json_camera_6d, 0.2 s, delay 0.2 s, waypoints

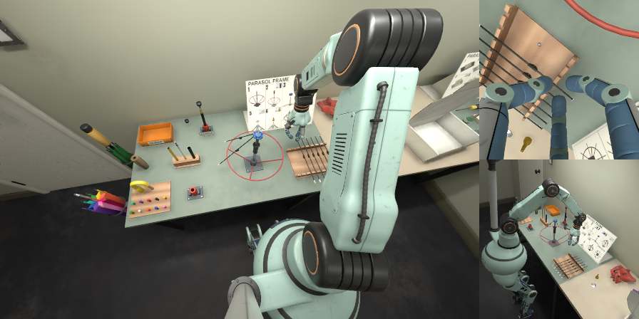R 270 -111 772, 11 66 74, -26 -70 66, 17, tips 0 -17 146, 15 9 147, -14 8 147. Base. Camera 774, 0 -46 -89
{"arm": {"position": [0.270, -0.111, 0.772], "rotation": [-0.959, 0.267, -0.101, -0.264, -0.701, 0.663], "gripper": 0.017, "thumb": [0.000, -0.017, 0.146], "index": [0.015, 0.009, 0.147], "middle": [-0.014, 0.008, 0.147]}, "base": [0.000, 0.000, 0.000]}

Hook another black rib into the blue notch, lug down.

{"arm": {"position": [0.336, -0.059, 0.799], "rotation": [-0.795, 0.493, -0.354, -0.606, -0.607, 0.514], "gripper": 0.017, "thumb": [0.000, -0.017, 0.146], "index": [0.015, 0.009, 0.147], "middle": [-0.015, 0.009, 0.146]}, "base": [0.000, 0.001, 0.000]}
